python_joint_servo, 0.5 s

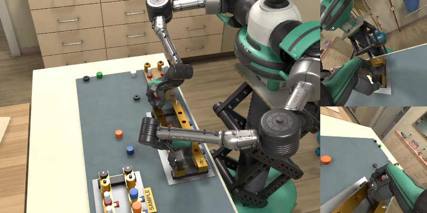R joints 89 25 -102 111 63 -113 156, 407 -95 76, 0 -1 -100, 35 -94 1, 22, tips 15 28 125, 24 64 125, 6 66 126, -10 42 56, -22 42 51. L joints 83 44 -89 81 114 -100 -121, 438 201 76, 0 -1 -100, 93 36 0, 21, tips 17 -27 125, 25 -63 126, 5 -64 125, -10 -43 56, -22 -42 51. Torso joints 263. Base. Camera 746 889 945, -26 -72 -65, -94 34 0
right.servo_j([1.550, 0.443, -1.780, 1.943, 1.107, -1.974, 2.716])
right.gripper.move(0.022)
right.move_thumb(0.015, 0.028, 0.125)
right.move_index(0.024, 0.064, 0.125)
right.move_middle(0.006, 0.066, 0.126)
right.move_ring(-0.010, 0.042, 0.056)
right.move_little(-0.022, 0.042, 0.051)
left.servo_j([1.448, 0.760, -1.558, 1.405, 1.988, -1.737, -2.120])
left.gripper.move(0.021)
left.move_thumb(0.017, -0.027, 0.125)
left.move_index(0.025, -0.063, 0.126)
left.move_middle(0.005, -0.064, 0.125)
left.move_ring(-0.010, -0.043, 0.056)
left.move_little(-0.022, -0.042, 0.051)
torso.move(0.263)
base.move(0.000, 0.000, 0.000)

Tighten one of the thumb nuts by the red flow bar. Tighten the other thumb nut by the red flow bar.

right.servo_j([1.740, 0.754, -2.028, 2.292, 0.677, -1.388, 1.884])
right.gripper.move(0.038)
right.move_thumb(0.015, 0.019, 0.124)
right.move_index(0.024, 0.072, 0.125)
right.move_middle(0.006, 0.072, 0.126)
right.move_ring(-0.010, 0.041, 0.060)
right.move_little(-0.022, 0.041, 0.054)
left.servo_j([1.354, 1.109, -1.497, 1.730, 2.020, -1.113, -1.262])
left.gripper.move(0.037)
left.move_thumb(0.015, -0.020, 0.125)
left.move_index(0.024, -0.072, 0.125)
left.move_middle(0.006, -0.071, 0.125)
left.move_ring(-0.010, -0.042, 0.060)
left.move_little(-0.022, -0.041, 0.054)
torso.move(0.265)
